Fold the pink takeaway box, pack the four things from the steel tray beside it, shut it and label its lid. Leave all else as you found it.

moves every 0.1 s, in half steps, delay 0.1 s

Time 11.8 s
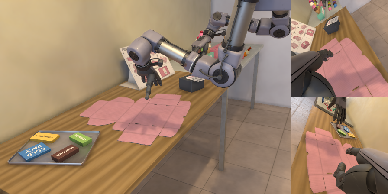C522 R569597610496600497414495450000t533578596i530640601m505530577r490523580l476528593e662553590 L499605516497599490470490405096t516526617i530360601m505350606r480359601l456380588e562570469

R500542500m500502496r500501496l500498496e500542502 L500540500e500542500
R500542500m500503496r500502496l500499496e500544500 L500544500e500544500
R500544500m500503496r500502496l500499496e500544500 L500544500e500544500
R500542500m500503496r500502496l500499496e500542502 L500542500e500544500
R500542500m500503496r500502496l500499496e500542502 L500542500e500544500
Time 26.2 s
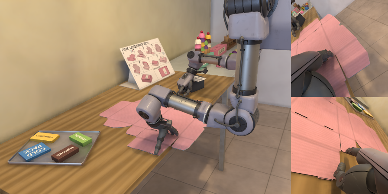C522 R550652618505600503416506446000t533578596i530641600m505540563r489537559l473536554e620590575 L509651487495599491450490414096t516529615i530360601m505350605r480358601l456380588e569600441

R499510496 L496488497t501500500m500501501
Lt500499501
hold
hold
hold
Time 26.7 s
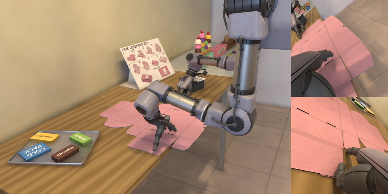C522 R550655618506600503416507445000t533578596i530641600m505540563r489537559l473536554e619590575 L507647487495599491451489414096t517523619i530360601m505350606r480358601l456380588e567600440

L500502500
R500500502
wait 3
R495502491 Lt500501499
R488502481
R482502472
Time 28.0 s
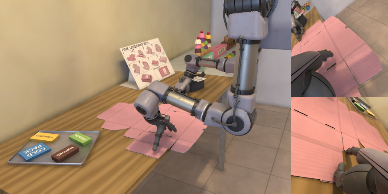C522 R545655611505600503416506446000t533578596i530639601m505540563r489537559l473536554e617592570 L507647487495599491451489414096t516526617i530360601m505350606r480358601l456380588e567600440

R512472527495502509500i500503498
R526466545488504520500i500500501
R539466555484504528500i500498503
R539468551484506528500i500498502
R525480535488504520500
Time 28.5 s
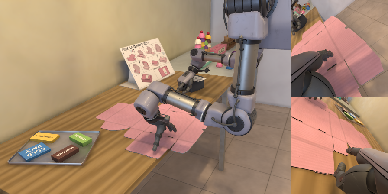C522 R550647619491599495415490448000t533578596i530642599m505540563r489537559l473536554e625588578 L507647487495599491451490414096t516526617i530360601m505350606r480358601l456380588e567600440

Ri500501499
R500500500498500502500i501504495
Ri500504495
Ri500502498
R500500500i500502497
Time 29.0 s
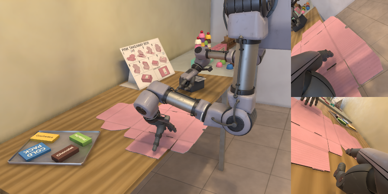C522 R552645622485598491415483450000t533578596i530640601m505540563r489537559l473536554e630585583 L507647487495599491451490414096t516526617i530360601m505350606r480358601l456380588e567600440

hold
R498500498i500501499
Ri500502497
hold
Ri500501498
Ri500503497
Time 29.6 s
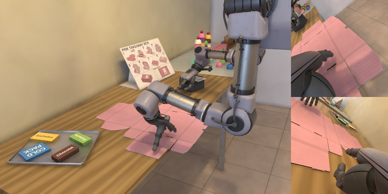C522 R551645622485599491415483449000t533578596i530640601m505540563r489537559l473536554e630585583 L507647487495599491451489414096t516526617i530360601m505350606r480358601l456380588e567600440

hold
L504508501
Ri500500499 L511522505500498500500
L515532506500496500500
L511538505
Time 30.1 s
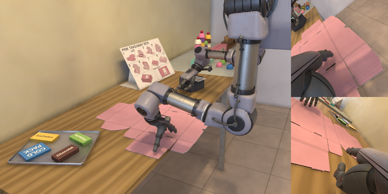C522 R551645622485598491415483449000t533578596i530642599m505540563r489537559l473536554e630585583 L508649488495599491451489413096t516526617i530360601m505350606r480358601l456380588e568600441

Ri500503497 L506530499
L511520493500502500500m500503503
L523516489t500502499m500506507
Ri500501499 L530516480496502501500t500503499m500509510
L537516473494504501500t500504498
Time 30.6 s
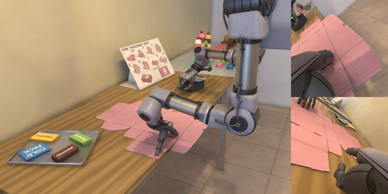C522 R551645622485598491415483449000t533578596i530642599m505540563r489537559l473536554e630585583 L509653488495600494452492413096t515527616i530360601m505348603r480358601l456380588e570600439

L545516470492508499500t501503499m500511511
Ri500499500 L546516468t502501499m500511510
L540516469492510499500m500509508
Ri500498501 L533518474
Ri500499501 Lt503498502m500503502
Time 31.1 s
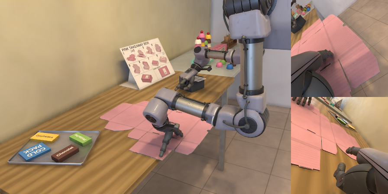C522 R550645623485598491415483449000t533578596i530641599m505540563r489537559l473536554e630585583 L515653485494600494452492413096t511527616i530360601m505349604r480358601l456380588e576599435

Lt502498502m500505504
Lm500508507
L517514488m500512512
L515514490498506502500t502500500m500510510r500502502
L517518488504506512500m500508509r500503503
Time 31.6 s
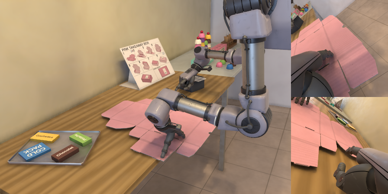C522 R551645622485598491415483449000t533578596i530640600m505540563r489537559l473536554e630585583 L516654483494600493451491413096t509525617i530360601m505347602r480357600l456380588e577599435

L516522486507506519500
L514522486507504521500
L515522488505504520500
L513522490504504518500t503498502m500506506r500500499
L511520491500506512500t503499501m500509509
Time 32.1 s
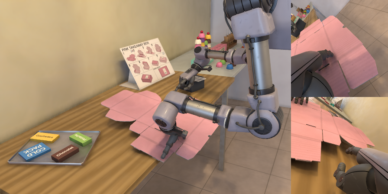C522 R551645622485598491415483449000t533578596i530640600m505540563r489537559l473536554e630585583 L516655483480598503452493412096t508526616i530360601m505347602r480359601l456380588e584597430

Lt503499501m500513512
R504500499 L509516493494504503500r500501502
Lm500514513r501505506
Lt503498502
hold
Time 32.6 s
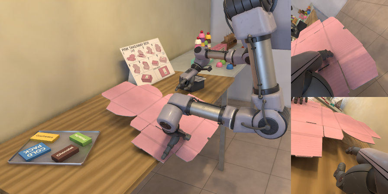C522 R551645622485598491415483449000t533578596i530640600m505540563r489537559l473536554e630585583 L516655484475596507452494412096t509527616i530360601m505348603r480358601l456380588e587596428

R486510498 Lt503497502m500504504r500499499
R455530496498498502500 Lm500506506
R429542493497498504500 Lt503497502m500508508r500498498
R425546494499498504500 Lm500511511
R431538483500498502500 Lt503496502m500512512r500501501
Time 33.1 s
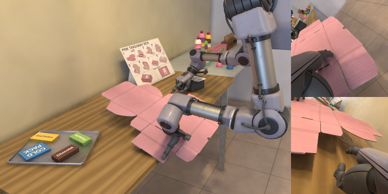C522 R540651621483598489416480449000t533578596i530640600m505540563r489537559l473536554e613585582 L516655483474596507452494412096t509526617i530360601m505347602r480357599l456380588e587596428

R437524466 L509516493t503496502m500514513r500503503
R443514451500500500500
R450506442
R456502437
R455502435
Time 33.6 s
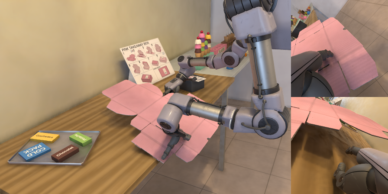C522 R526656613482598489417479448000t533578596i530640600m505540563r489537559l473536554e603585577 L516655483474596508452494412096t510526616i530360601m505348604r480358601l456380588e587596428

R454500437
R453500435
R465502450 L503514496487504494500
R484502474 L494510501480504482500
R494500497 L481506509474502473500
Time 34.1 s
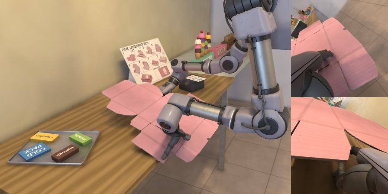C522 R514656597482598489417479448000t533578596i530640600m505540563r489537559l473536554e597589566 L516655483476597507452494413096t510526616i530360601m505348604r480358601l456380588e586597428

R491496509 L470506516472502473500t501500501m500503503r500501501
R482494514 L461508523477500481500t499501500m500505505r500502502
R476492517 L452510530m500507507r500504504
R472488520 L442512538t494502498m500510510r501506507
R469486524 L435512543t490501499m500513512r501507508
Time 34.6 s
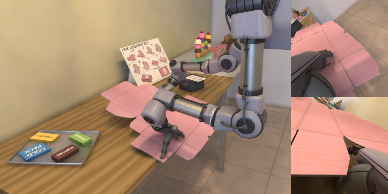C522 R512657596483598489417479448000t533578596i530640600m505540563r489537559l473536554e593586567 L514654484496600495446494416096t521526617i530360601m505348603r480356598l456380588e571599437

R465486525i500499502 L429512543491488505500m500514513
R467486524i500498503 L436516538
R498496502t500501497 L508500499502502498500t486497501m500503503r500501501
Rt501500497i500499500 Lt492497501m500506506r500497496
Rt501500499i501505495 Lt496496502m500505504
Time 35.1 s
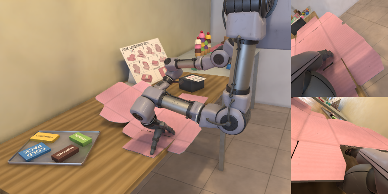C522 R506654600482598489417479448000t533578595i530638603m505540563r489537559l473536554e588583570 L506652490496600498445496417096t517527617i530360601m505350606r481361604l456380588e564600440

Rt500500501 Lt501495503r500499498
Ri501505493 Lt502493503
Ri500504495 Lr500500501
R500502502t500500501i500501498 L500508502496498501500
R495500505i500497503 L491508505494496503500
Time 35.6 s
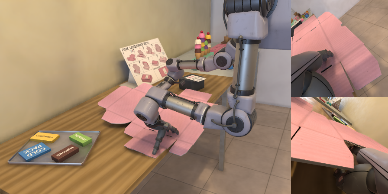C522 R508655599482598489417479448000t533578595i530645595m505540563r489537559l473536554e590584569 L509652489496600497445496417096t513525616i530360601m505350605r480358600l456380588e566600439

R489498507i499492509 L483508510492494503500
R485494512i499493508 L477508513490492503500t499503499m500502503
R485494512 L474510516490492503500t499505498m500505506
R485496510t500500497i500496504 L477512513493492505500t498506497m500505507
R485496510t500497500i500500501 L481516511493492505500t498504498
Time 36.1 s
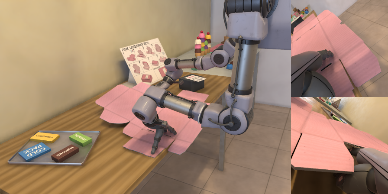C522 R506655601483598489417479448000t533578596i529637604m505540563r489537559l473536554e586581571 L506653490496600494447493416096t514525617i530360601m505347601r480358601l456380588e564600442

R483494512t501495502i500503498 L483520510t498502499m500511512
R484492514502500500500t500498499i501508491 L485520510t498501499m500508509
Rt500502499i501505494
Ri501505494
Rt500503500i501505494 L487520508
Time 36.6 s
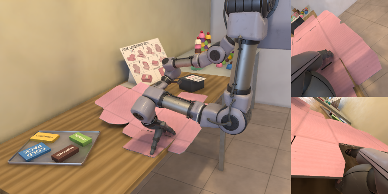C522 R504655602483598489417480448000t533576594i530640602m505540563r489537559l473536554e582577573 L505653490496600494446493416096t517526617i530360601m505346601r480358601l456380588e563599443

hold
R495484507500492500500t500501501i501505494 L489520507
R495462507498478502500t500500501i501504494 L495520505m500498497
R497442508500468502500i501504494 L496520502t496503499m500495494
R505436505500464500500i501504494 Lt496504497m500495493r500501500
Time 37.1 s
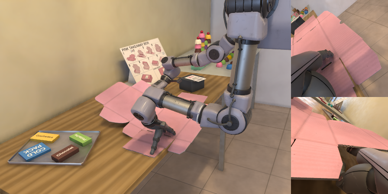C522 R504652602483598488421479443000t533578595i530644596m505540563r489537559l473536554e581575575 L505653490495600494446493416096t517526617i530360601m505345601r480358601l456380588e563600443

R514440496503464496500 Lm500497495r500500499
R521440491507464493500 Lt497503498m500497495
R528444480509464491500i501504494 Lt497503498m500499498r500503503
R533450472509466491500i501504494 Lt497498501m500511512r500502503
R535462461507472493500 Lt498496502i500502502r500504505
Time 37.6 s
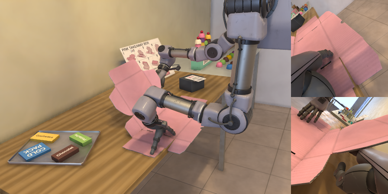C522 R509636600491599488444486418000t533578595i531646594m505540563r489537559l473536554e581576573 L505654490495600492448491415096t516528616i530359600m505342596r480357599l456380588e565600443

R536470453507476493500 Li500502503m500513514r501505506
R531480456505482495500i500502497 Li500502503m500513514r501506506
R513490476i500501499 Lt497497501m500513513
R503498494i500500499 Lt497498501i500499499m500513513
R498498500i500499501
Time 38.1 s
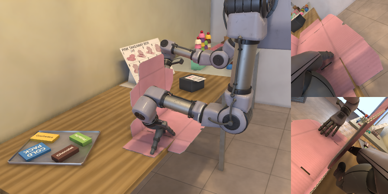C522 R516630591496600493457492410000t533578595i531646594m505540563r489537559l473536554e585582567 L505654491495600493448492415096t516528616i530361602m505346601r480359602l456380588e565600443

Ri499496505
R509500489504500498500i499490511
R528500466508502497500i499488512
R546504450509504495500i498488511
R554508447509504495500i499491507 Lt497496502i500497496m500506507r500499498
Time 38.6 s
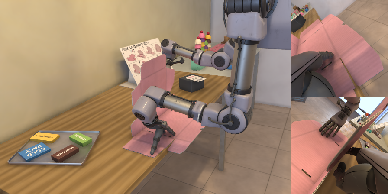C522 R518629589497600494456494411000t533578595i530638603m505540563r489537559l473536554e588585563 L505654491495600493448492415096t516529615i530360602m505346601r480360602l456380588e565600443

R554512451507506495500i500498501 Li501495494m500511511r500498497
R559520456508510497500i501507494 Lm500513513r500497496
R556528465506512497500i501511489 Li501495494m500513513
R550532467504512498500i501512488 Li500497495r500499500
R543532472503510496500i501511487 Li500501501r500501502
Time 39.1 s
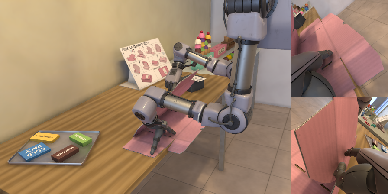C522 R533634577501600501448501415000t533578595i530638602m505540563r489537559l473536554e604596547 L505654491495600493448491415096t516529615i530355596m505345600r480356598l456380588e565600444

R541532475505510495500t500500499i501506493
R532524480504506498500t500498499i500499501
R519516488t500495502i499495507
Rt501492504i499495507
Rt501491504i499492509
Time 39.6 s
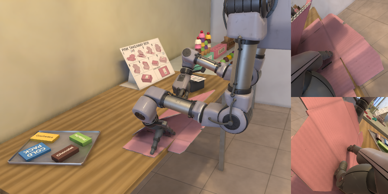C522 R541639573502600503442504418000t533579591i531645595m505540563r489537559l473536554e611598542 L505654491495600493448491415096t516529615i530358599m505345600r480357599l456380588e565600443

Ri499488512
Rt501497500
Rt500504494i498488511
Rt499509489i498488512
Rt499508495
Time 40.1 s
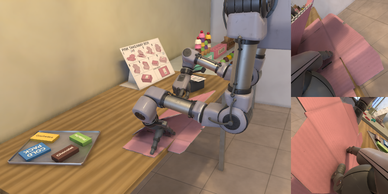C522 R540639572502600502442502419004t534572591i530642598m505540563r489537559l473536554e611598542 L505654491495600493448491415096t516529615i530358599m505345600r480357599l456380588e565600443

Rt500504502i498488511
Rt500500507i499490510
Rt500499507i499492508
Rt500499505
Ri499494506
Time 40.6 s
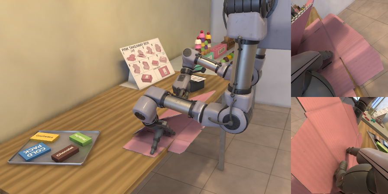C522 R540639572501600501442502419000t533579592i530642599m505540563r489537559l473536554e611598542 L505654491495600493448491415096t516529615i530358599m505345600r480357599l456380588e565600444

Rt500499501i499495505
Rt500497500i500496504
Rt501494502i499495505
Rt501492504i499493507
Rt501493503i499491509
Rt500496501i499488512
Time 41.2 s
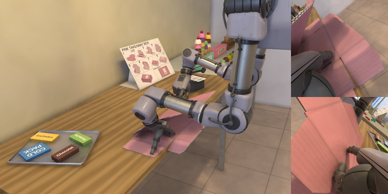C522 R540639572502600502442503419003t533574592i530643598m505540563r489537559l473536554e611598542 L505654491495600493448491415096t516529615i530358599m505345600r480357599l456380588e565600443

hold
Rt499508498i500497503
Rt500508498i499495504
Rt500505500i499494506
Rt500503500i499490510
Rt500501499i499491510
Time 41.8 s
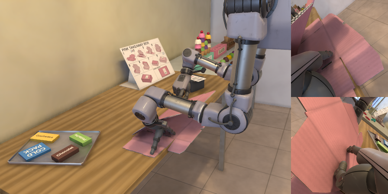C522 R541639572502600502442503419000t533579591i530643597m505540563r489537559l473536554e611598542 L505654491495600493448491415096t516529615i530358599m505345600r480357599l456380588e565600443

Rt500500497i499490510
Rt500498499i499489511
Rt500498503i498488512
Ri498488511
Rt500500504
Ri499491508
Ri499490509
R497502506t500499498i499489510
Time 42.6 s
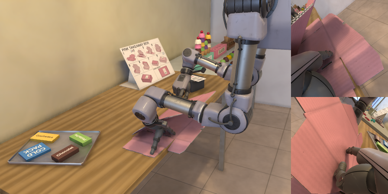C522 R540639572501600501442502418000t533579593i530641600m505540563r489537559l473536554e611598542 L505654491495600493448491415096t516529615i530358599m505345600r480357599l456380588e565600444

R471486522504490499500t501496501i499488511
R443468540500482500500t501497500
R424458554498480502500t500500501i499489510
R423460558496482502500i500497502
R430474564493488505500t500502501i501507494
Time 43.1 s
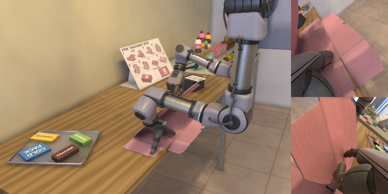C522 R531633578501600500450501413000t534576593i529631609m505540563r489537559l473536554e600594550 L505654491495600493449491415096t516529615i530358599m505345600r480357599l456380588e565600444

R435490573489496507500t500501501i501512488
R438508581487508510500i501511489
R450522579489518509500t500500501i500504496
R481534571497522504500i500499501
R514542563504522499500i500497503 L494508497
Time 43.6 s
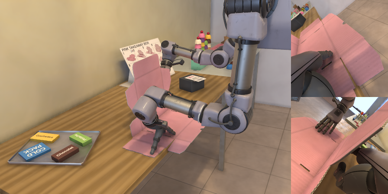C522 R515632596495599491450489414000t533578594i530643597m505540563r489537559l473536554e585581570 L505654491495600493449491415096t516529615i530358599m505345600r480357599l456380588e565600443

R537548556507522495500 L495486495
R547548554511522493500 L492466501
R553550554513522492500 L481462523i500501500m500506506r500501501
R548544546511520493500 L472472548m500498498
R530528530507512495500 L465486571t500501500i500499499m500495495
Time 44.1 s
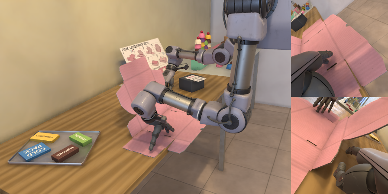C522 R523644611498600497434497425000t533578595i530640600m505540563r489537559l473536554e591581576 L504649492494599491449490414096t513525617i530358599m505356611r480358600l456380588e564600446

R510510513 L460498578m500496496
L468512561
L480526533i500500499
L494538513i500501501
R504502498 L500540502i500502502
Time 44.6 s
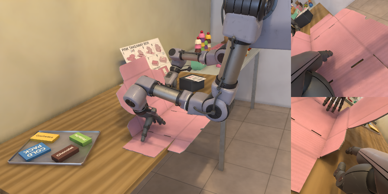C522 R527647615501600501430501428000t533578595i530640600m505540563r489537559l473536554e594582577 L496649507495599490450489414096t513523618i530358599m505351606r480358601l456380588e555597460

R511502494500498500500 L509526493t500502499
R521504491500496500500 L522516485m500503503
R527504492500496500500 L536514479t500503498m500507507
R529506488498496500500 L543514470496502499500t501504498m500507508
R530506486498494500500 L546514466t500503498m500506507
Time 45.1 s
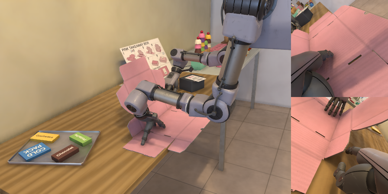C522 R530648614500600501432501427000t533578595i530640600m505540563r489537559l473536554e598584576 L497653507494600493451491414096t512525617i530360601m505348603r480358601l456380588e557597458

R530508486500494500500 L544512466t500501499
R526506486500494500500 L540512469t501499500m500510510
R526506486500496498500 L533512474t501497501m500513512
R517504492 L514514484494504501500
L503516492
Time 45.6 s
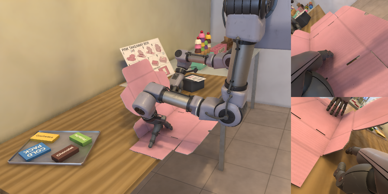C522 R536649611500600500435500424000t533578595i530640600m505540563r489537559l473536554e604587574 L504653502495600494451492413096t510527615i530360601m505348603r480358601l456380588e565599453

L499516494492504501500t501500501m500504504
Lt500500501m500506505
Lm500507507
Lt499498501m500511510
Lm500513512
